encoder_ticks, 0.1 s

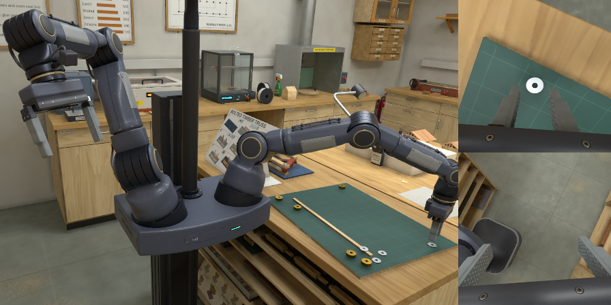R joints 25 -25 -7 95 2 89 -66, 256 -389 440, 35 20 -91, 50 -86 0, 110. L joints 35 60 -36 42 20 68 -40, 467 654 52, 0 0 -100, 27 -96 0, 36. Torso joints 589. Base. Camera 998 -489 675, -80 50 -33, 52 86 4
2336,1762,1965,3127,2069,3059,1296,110,2442,2728,1635,2523,2272,2822,1597,36,589,0,0,2048

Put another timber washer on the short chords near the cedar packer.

2336,1762,1965,3127,2069,3059,1296,110,2445,2755,1622,2521,2295,2801,1590,36,589,0,0,2048
